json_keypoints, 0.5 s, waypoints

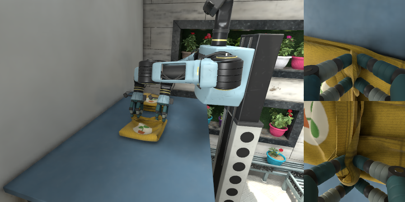R 289 -14 47, 8 44 -90, -10 -89 -44, 0, tips 18 -11 129, 19 5 127, -19 7 129, -19 -7 128. L 433 -34 45, 2 44 -90, -13 -89 -44, 2, tips 19 9 128, 19 -9 129, -19 -8 129, -19 7 128. Base. Camera 230 777 459, 13 -92 -36, -99 -15 2
{"right": {"points": [279.6, -66.1, 154.1, 290.4, -4.5, 51.2, 288.4, -22.7, 42.1], "thumb": [18.2, -11.5, 129.2], "index": [18.6, 5.2, 127.4], "middle": [-18.6, 7.2, 128.7], "ring": [-18.6, -7.3, 128.3]}, "left": {"points": [431.2, -86.8, 152.9, 432.1, -43.6, 40.4, 434.9, -24.2, 50.0], "thumb": [19.2, 9.3, 127.9], "index": [18.6, -8.7, 128.8], "middle": [-18.6, -8.3, 128.7], "ring": [-18.6, 7.2, 127.9]}, "base": [0.0, 0.0, 0.000]}

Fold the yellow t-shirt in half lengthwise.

{"right": {"points": [279.4, -66.0, 157.4, 289.8, -9.7, 51.4, 287.8, -27.9, 43.4], "thumb": [18.2, -2.5, 125.2], "index": [18.6, -4.7, 122.5], "middle": [-18.6, -5.6, 121.8], "ring": [-18.6, 4.5, 122.5]}, "left": {"points": [432.0, -86.7, 155.8, 431.7, -48.4, 41.6, 434.3, -30.2, 49.5], "thumb": [18.8, 1.4, 125.0], "index": [18.6, 6.2, 121.8], "middle": [-18.6, 6.7, 121.7], "ring": [-18.6, -5.7, 121.9]}, "base": [0.0, -0.1, 0.000]}
